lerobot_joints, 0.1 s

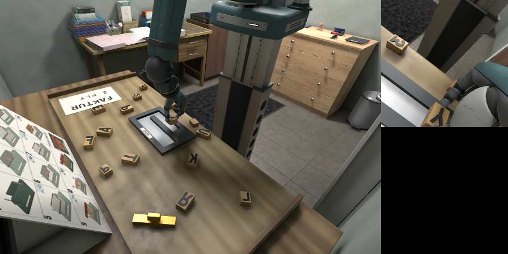R joints -4 66 97 44 -164, 448 5 73, 17 -16 -97, -97 15 -19, 18, tips 14 24 125, 16 68 125, 6 45 64. Torso joints 892. Camera 894 470 534, -60 -51 -62, -67 74 4
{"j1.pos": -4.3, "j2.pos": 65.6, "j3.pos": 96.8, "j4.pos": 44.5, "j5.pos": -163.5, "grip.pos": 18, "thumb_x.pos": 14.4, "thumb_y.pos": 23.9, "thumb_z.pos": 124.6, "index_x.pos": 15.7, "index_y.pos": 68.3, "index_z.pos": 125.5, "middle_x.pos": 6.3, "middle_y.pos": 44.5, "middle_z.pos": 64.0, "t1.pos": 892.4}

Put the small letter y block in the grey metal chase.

{"j1.pos": -4.4, "j2.pos": 66.4, "j3.pos": 96.4, "j4.pos": 43.6, "j5.pos": -162.2, "grip.pos": 2, "thumb_x.pos": 15.3, "thumb_y.pos": 32.1, "thumb_z.pos": 123.2, "index_x.pos": 16.3, "index_y.pos": 60.5, "index_z.pos": 123.8, "middle_x.pos": 6.3, "middle_y.pos": 44.5, "middle_z.pos": 63.9, "t1.pos": 892.4}
